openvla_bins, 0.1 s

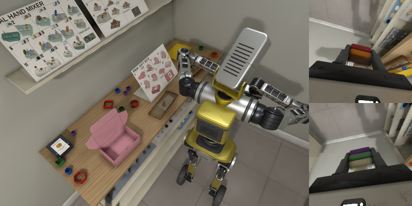R 659 -38 1283, 32 34 88, -82 -37 44, 56. L 498 -116 1372, 33 34 88, -81 -37 45, 56. Base. Camera 1133, -10 -66 -74

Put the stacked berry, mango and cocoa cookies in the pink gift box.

128 128 128 128 128 128 111 128 128 128 128 128 128 116 102 128 128
